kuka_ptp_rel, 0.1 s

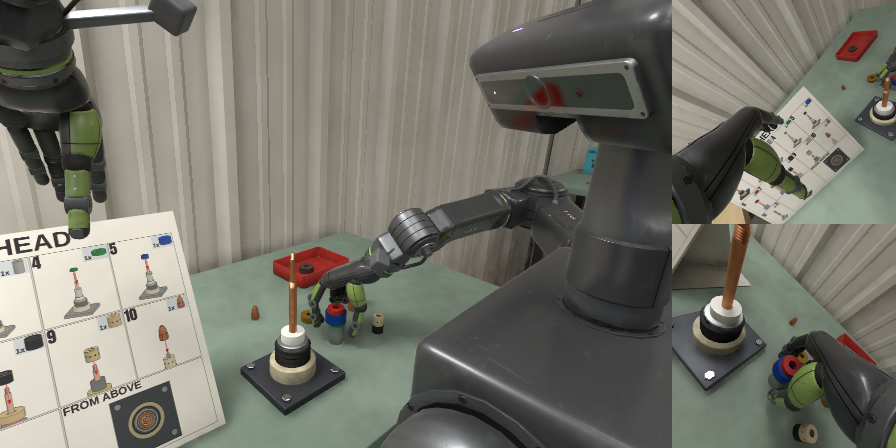R joints 103 55 -100 132 -120 61 -111, 421 -114 37, 3 12 -99, 94 35 7, 51, tips 15 13 124, 24 78 125, 6 80 125, -10 40 60, -22 40 53. L joints -22 124 64 101 116 -80 24, 411 244 318, 2 0 -100, -94 34 -1, 96, tips 15 12 123, 21 -106 124, 4 -106 125, -13 -107 122, -28 -104 102. Torso joints 227. Base. Camera -25 335 429, 68 -67 -30, -70 -72 3

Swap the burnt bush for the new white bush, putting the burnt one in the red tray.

R: PTP_REL {A1 1.00, A2 -0.85, A3 0.34, A4 -0.38, A5 1.62, A6 1.38, A7 -0.51}
R: GRIP(52.5)
R: SET_ring({ring_x 0.0, ring_y 0.3, ring_z 1.7})
R: SET_little({little_x 0.4, little_y -0.5, little_z 1.7})
